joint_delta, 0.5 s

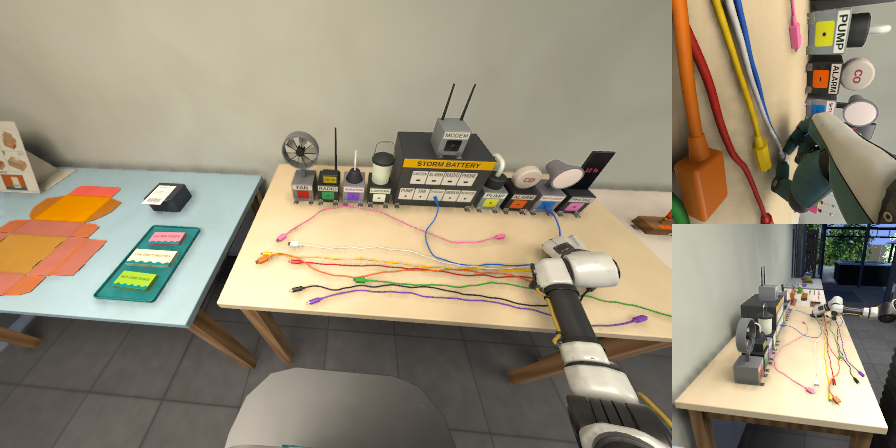R joints 17 41 72 8 -40 -23, 522 -647 4, 12 -72 -68, 99 17 0, 2, tips 18 35 105, 18 60 107, 7 44 69, -10 40 61, -21 40 55. Torso joints 333. Base. Camera 94 1 583, 67 6 -74, 8 -100 -1

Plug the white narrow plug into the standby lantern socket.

R494512532512472498498t502517490i504481488m500500495r500501496l500501497 B500500500
